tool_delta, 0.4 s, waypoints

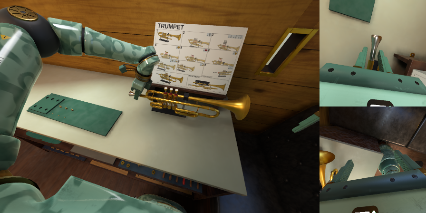R 423 284 110, 0 100 -1, 26 -1 -97, 110. L -113 383 423, -33 94 9, 25 0 97, 29. Base. Head 15 48. Camera 525, 0 74 67, 100 0 0

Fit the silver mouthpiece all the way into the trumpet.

R500500500 L500500494500500500503 E499500
